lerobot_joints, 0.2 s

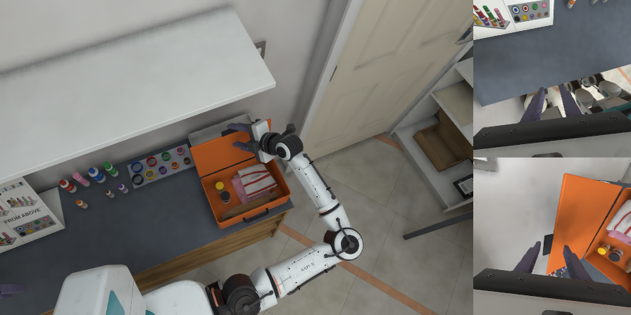R joints 118 91 -102 101 109 -58 88, 527 -426 326, 69 37 -62, -67 1 -74, 59. L joints 112 89 -100 111 104 -98 18, 351 411 212, -2 -17 -98, -10 -98 17, 39. Torso joints 356. Base. Camera 57 -235 1281, 37 -16 -91, -40 -92 -1
{"right_j1.pos": 118.4, "right_j2.pos": 91.4, "right_j3.pos": -101.8, "right_j4.pos": 101.0, "right_j5.pos": 109.1, "right_j6.pos": -57.5, "right_j7.pos": 88.4, "right_grip.pos": 46, "left_j1.pos": 112.0, "left_j2.pos": 88.7, "left_j3.pos": -100.0, "left_j4.pos": 111.1, "left_j5.pos": 104.5, "left_j6.pos": -97.9, "left_j7.pos": 18.4, "left_grip.pos": 31, "t1.pos": 356.3, "forward.pos": 0.0, "left.pos": 0.0, "turn_left.pos": 0.0}

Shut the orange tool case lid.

{"right_j1.pos": 117.0, "right_j2.pos": 90.5, "right_j3.pos": -102.7, "right_j4.pos": 101.0, "right_j5.pos": 108.9, "right_j6.pos": -55.0, "right_j7.pos": 88.4, "right_grip.pos": 46, "left_j1.pos": 112.1, "left_j2.pos": 88.8, "left_j3.pos": -100.0, "left_j4.pos": 111.1, "left_j5.pos": 104.5, "left_j6.pos": -97.9, "left_j7.pos": 18.4, "left_grip.pos": 31, "t1.pos": 356.3, "forward.pos": 0.0, "left.pos": 0.0, "turn_left.pos": 0.0}
